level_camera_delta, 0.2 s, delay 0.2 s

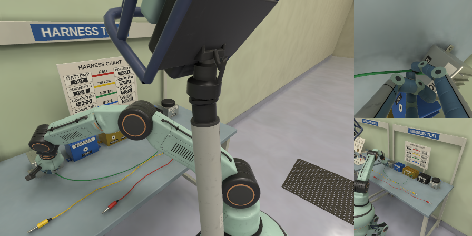R -529 590 610, -34 89 31, -63 -46 62, 14, tips 0 28 101, 8 0 146, -9 0 146. Base. Camera 638, 1 46 89, 100 -2 0

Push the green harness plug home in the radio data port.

R482501518500500500502t500500501i495510499m507510499 B500500500
